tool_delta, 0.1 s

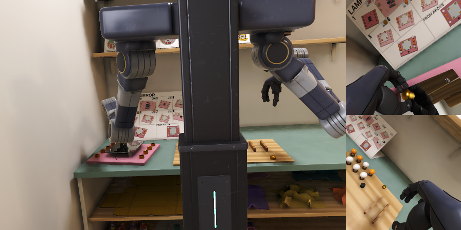R 420 206 1176, -3 99 14, -21 -14 97, 50, tips 15 14 124, 24 79 126, 6 79 125, -10 41 66, -22 39 60. L -298 401 1385, -1 100 1, -1 1 -100, 23, tips 15 -28 124, 23 -66 125, 6 -65 125, -9 -41 58, -22 -40 51. Base. Camera 460, -1 20 98, 100 6 0

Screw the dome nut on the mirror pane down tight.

R500500500500500500499t500500500i501500500r500500500l500500500 L500498500500499449499t500500500i500501500m500500500r500500501l501500500 B500500500
